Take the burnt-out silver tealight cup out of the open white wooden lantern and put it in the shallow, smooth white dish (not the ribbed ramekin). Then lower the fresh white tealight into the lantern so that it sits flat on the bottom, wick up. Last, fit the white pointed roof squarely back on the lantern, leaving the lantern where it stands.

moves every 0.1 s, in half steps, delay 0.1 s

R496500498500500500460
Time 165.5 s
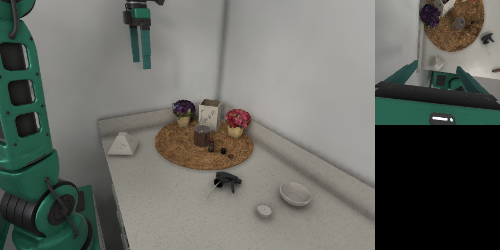C526 R460539442500600500544500410128e413488350

R506504506500500500460
R527514513499500498460
R552526526
R570534536499500498460
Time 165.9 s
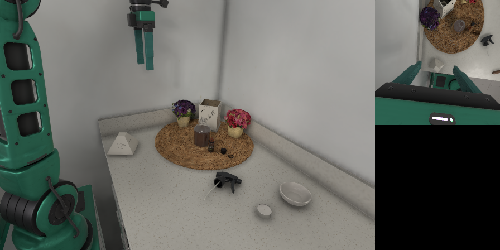C526 R466541445500600500544500410088e415488355

R582540543500500500460
R587540544502500499460
R592542543501502497460
R588542546501500497484
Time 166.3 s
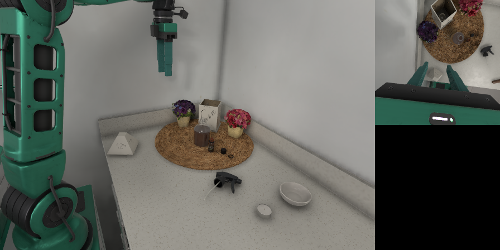C526 R482549453499600500544500410049e422490365

R588544546
R590542544
R587542544
R588544546
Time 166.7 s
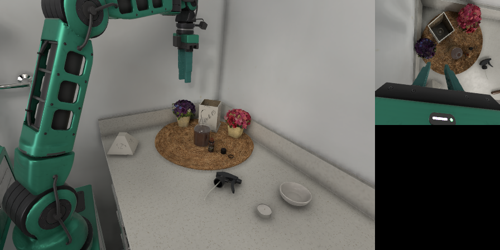C526 R501558463500600500544500410046e435496379

R587546544
R585548543
R577546539
R566544533
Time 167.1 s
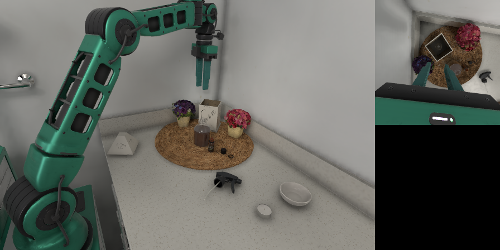C526 R520568473500600500544500410046e449507393

R546538523
R526534514
R510520505
hold
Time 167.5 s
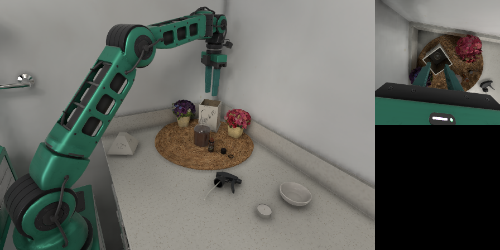C526 R529577478500600500544500410046e458516400

R497498499
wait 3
R496498498
R493496497
hold
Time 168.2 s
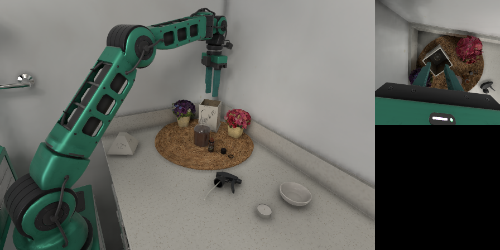C526 R530577478500600500544500410046e458516400

hold
hold
R498522497500502500500
R498548497
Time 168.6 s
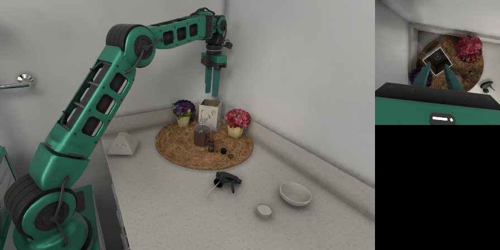C526 R529577478500600500544500410046e458516400

R498570497500502500500
R498578497
R498588497
R497586499
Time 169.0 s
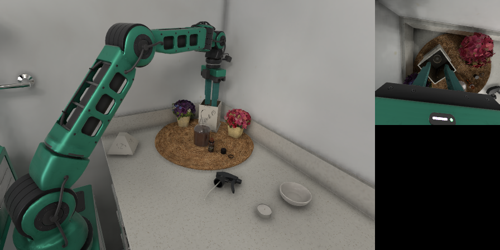C526 R530593477500600500543500410046e458515399

R497582499
R497574499
R497556499
R497540499
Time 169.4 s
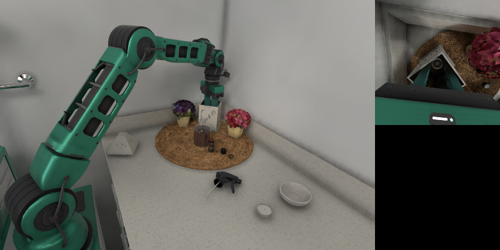C526 R529611477500600500543500410046e460517401

R498518497
hold
hold
hold
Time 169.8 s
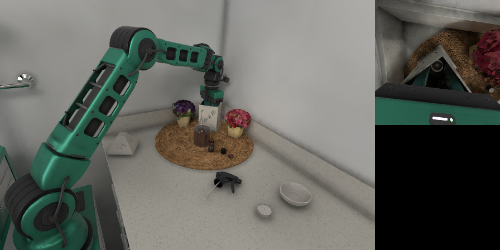C526 R529613477500600500543500410046e460517401

hold
hold
hold
R500498500
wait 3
R497498499500500500497
hold
hold
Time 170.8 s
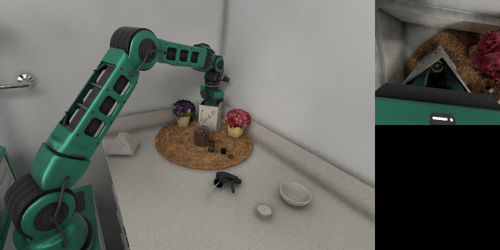C526 R530613477500600500543500410046e460518401

hold
R496496498500500500497
hold
R497498499500500500497
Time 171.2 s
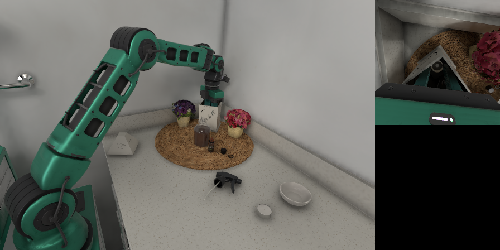C526 R530613477500600500543500410040e460518401

hold
R499498498500500500497
hold
R497494499
R497474499
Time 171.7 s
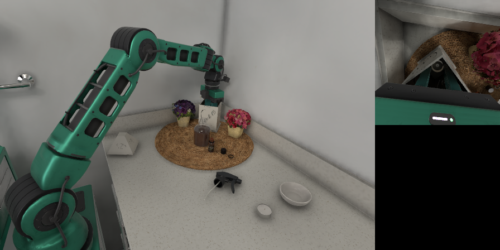C526 R530613477500600500543500410038e461518401

R497448499
R497420499
R496404498
R496396498
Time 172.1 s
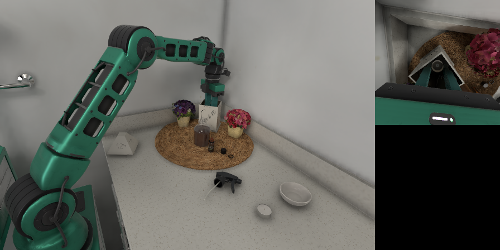C526 R530604477500600500543500410038e459516400

R498394497
R501400490
R507406474
R519424448
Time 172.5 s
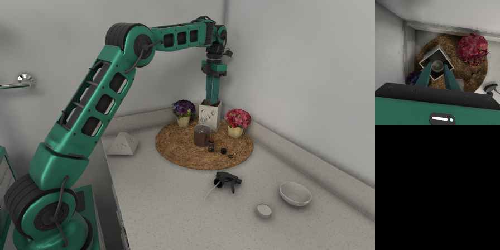C526 R530582477500600500543500410038e458515399

R530450421
R537476403
R539492397
R544506391
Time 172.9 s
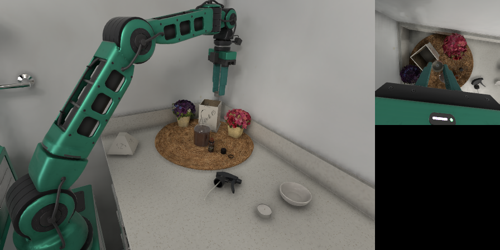C526 R536571463500600500543500410038e459511391

R544512394
R542516395
R540516396
R542520395
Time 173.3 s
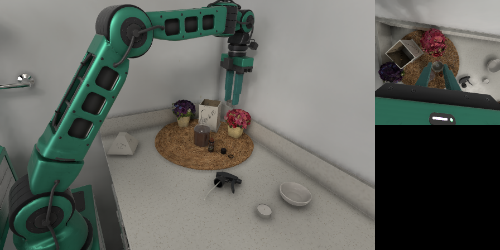C526 R547574438500600500543500410038e460505376

R542518395
R542518395
R543518392
R540518396
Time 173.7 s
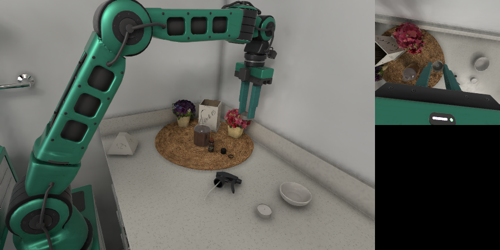C526 R556578418500600500543500410038e462504369

R542518395
R544518394
R542520395
R540524396499500498497
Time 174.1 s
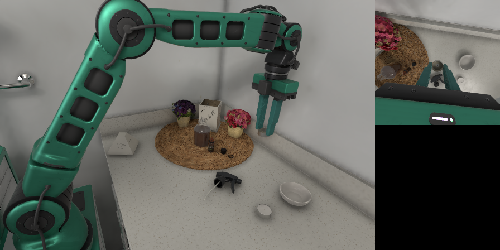C526 R565582396500600500543500410036e465504362

R540530396
R540538403
R538548407
R527556428
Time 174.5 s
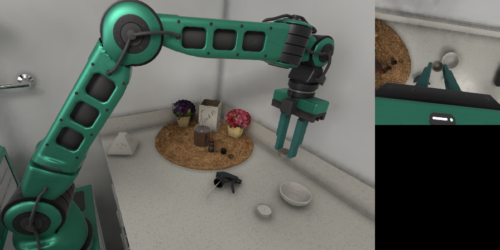C526 R576590373500600500543500410036e473508354

R519558445
R509552470
R504536488
R500520496
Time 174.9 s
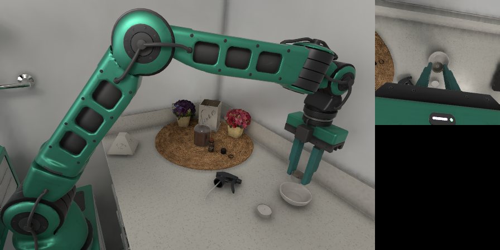C526 R580601364500600500543500410036e477510352

hold
hold
R497498499
R497502499
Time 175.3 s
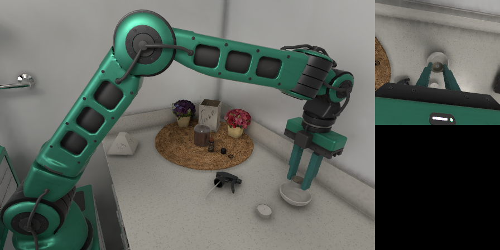C526 R580604363500600500543499410036e477510353

R499516498
R498532497
R498542497
R498540497
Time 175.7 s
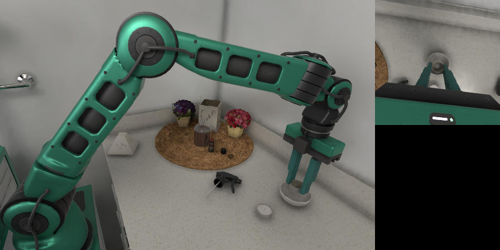C526 R580609363500600500543500410036e478511353

R499532498
R497522499500500500510
R497510499500500500504
R497502499
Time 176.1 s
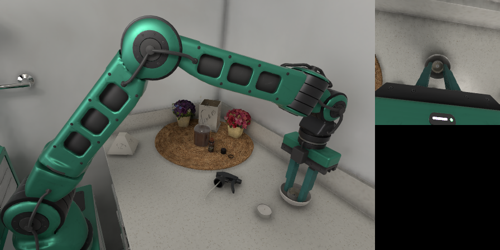C526 R580615363500600500543500410043e480512354

hold
hold
hold
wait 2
R496476498
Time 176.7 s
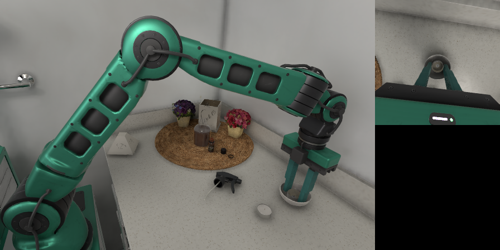C526 R580615363500600500543500410040e480512354

R491456496500500500522
R466448484
R437458472
R416468461
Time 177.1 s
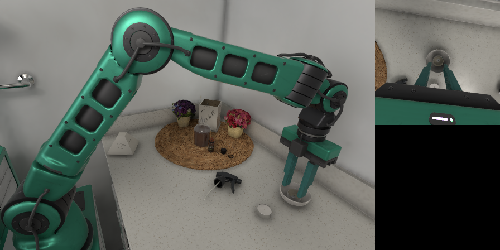C526 R576608361500600500543500410048e476509353

R411486462
R417494463
R428502470
R451510479
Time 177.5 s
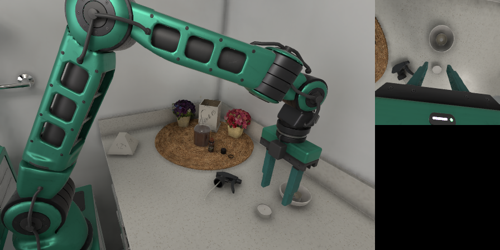C526 R557605352500600500543500410062e457498351

R471516488
R486512493
hold
hold
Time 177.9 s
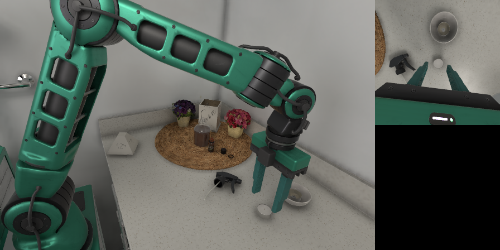C526 R553608351500600500543500410062e455497351

hold
R501514497
R500528496
R498538494
R497534495502500499500
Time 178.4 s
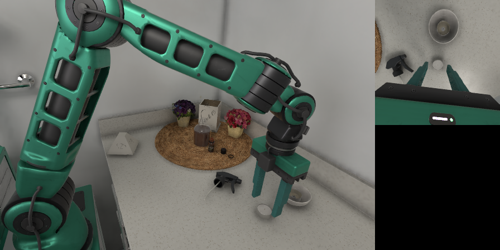C526 R554613350500600500543500410062e457498352

R499530498
R499520498
R497510499
hold
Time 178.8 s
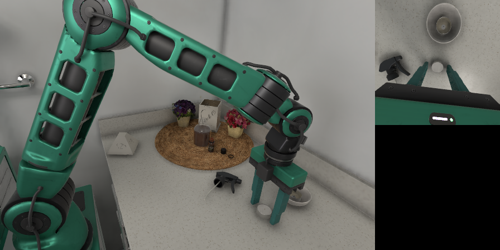C526 R554618350500600500543500410062e459499352

hold
hold
R497498499500500500494
hold
hold
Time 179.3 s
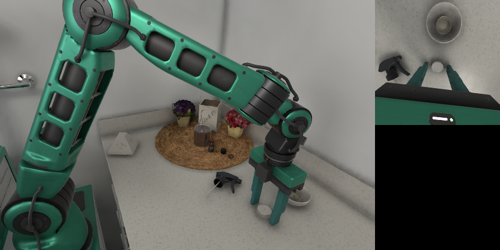C526 R554618350500600500543500410060e459499352

R499496498500500500494
hold
R497498499500500500494
hold
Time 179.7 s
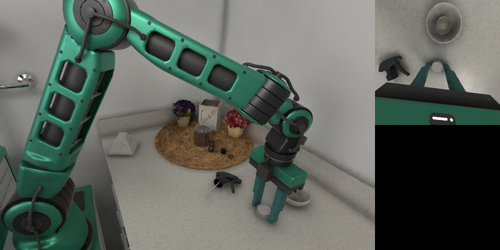C526 R554618350500600500543500410044e459499352

R497498499500500500494
hold
R499498498500500500494
hold
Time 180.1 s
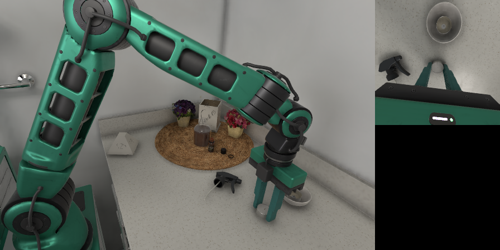C526 R554618350500600500543500410037e459499352

R497498499500500500494
R497494499
R497472499
R498448504
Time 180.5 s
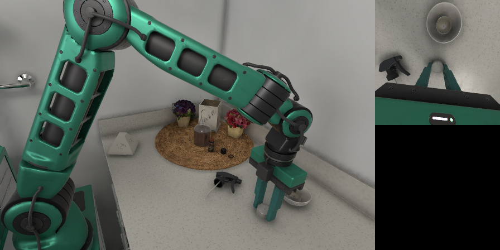C526 R554617350500600500543500410037e460499352

R496424519
R491412541
R484416565
R482432583500500500500
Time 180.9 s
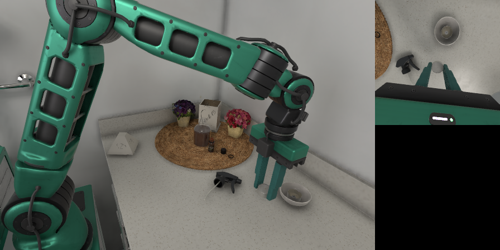C526 R552600358500600500543500410037e452496352

R481446597
R479456601
R478464607
R476470608
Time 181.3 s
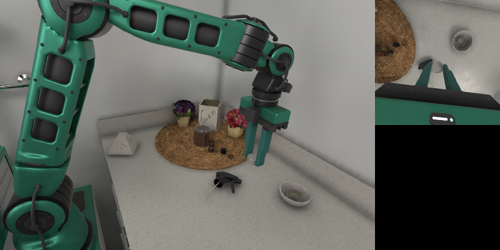C526 R549591377500600500543500410037e448495354

R479474608
R478474607
R477472609
R477472609
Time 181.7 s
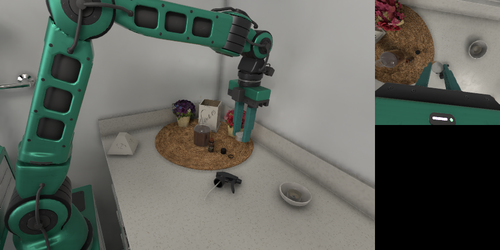C526 R544586400500600500543500410037e447495359

R477474609
R478476607
R477474609
R479474608
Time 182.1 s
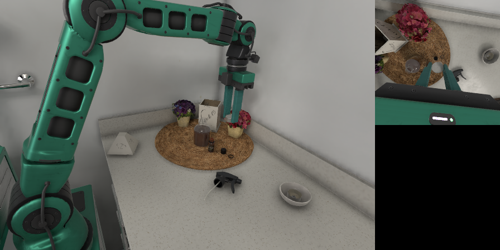C526 R540580423500600500543500410037e449497367

R476474610
R476474608
R477476609
R478480611
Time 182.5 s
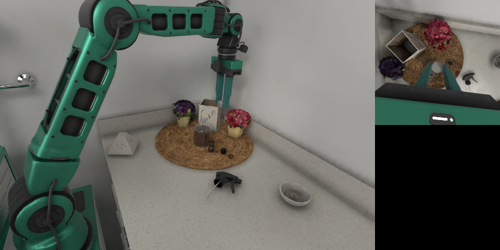C526 R535575446500600500543500410037e452502378

R477486609
R478492607
R480508596
R483522577
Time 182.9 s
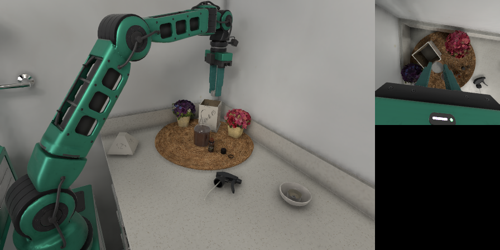C526 R531573469500600500543500410037e456510392

R487530546
R491530523
R495516503
hold
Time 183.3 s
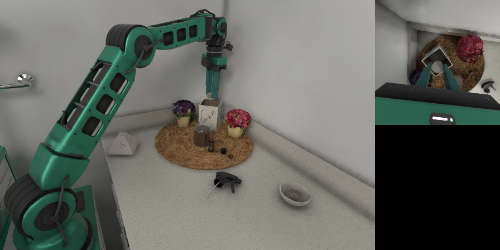C526 R529579478500600500543500410037e458516400

hold
R499498498
hold
R497502499
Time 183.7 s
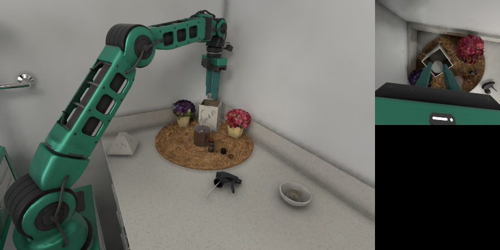C526 R530579478500600500543500410037e458516400

R496518498
R496538498
R496556498
R497566499
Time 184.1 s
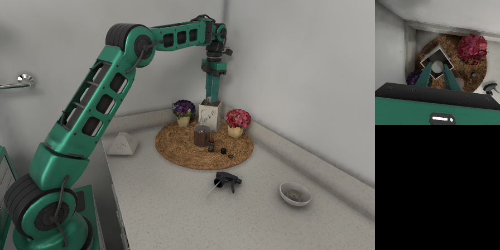C526 R530585477500600500543500410037e458516400

R497572499
R497572499
R496570498
R496568498
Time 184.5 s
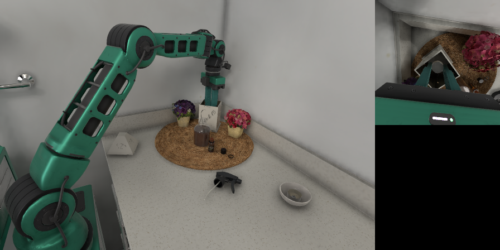C526 R529600478500600500543500410037e459516400

R497560499
R499546498
R499534498
R497522499500500500510
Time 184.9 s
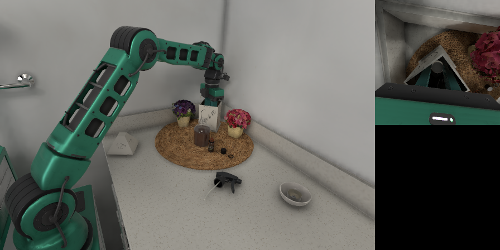C526 R530612477500600500543500410037e461517400

R496510498500500500507
hold
hold
hold
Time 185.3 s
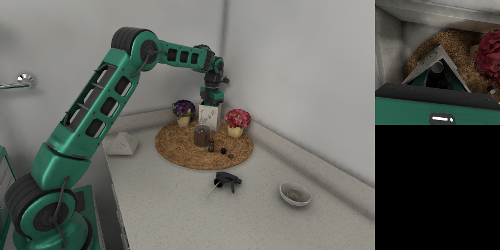C526 R529615477500600500543500410047e461518401

hold
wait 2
R497474499
R497446499
R497418499
